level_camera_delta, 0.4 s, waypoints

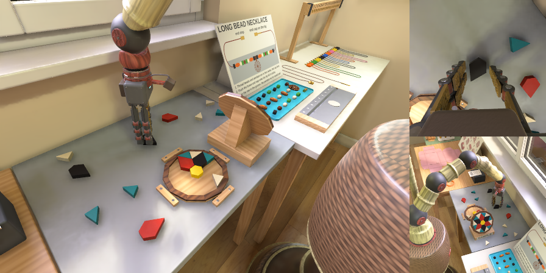R -157 405 494, 0 100 0, -1 0 100, 49. Camera 1202, 3 64 77, 100 -5 0

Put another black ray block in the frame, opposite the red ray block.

R500509500500500500500
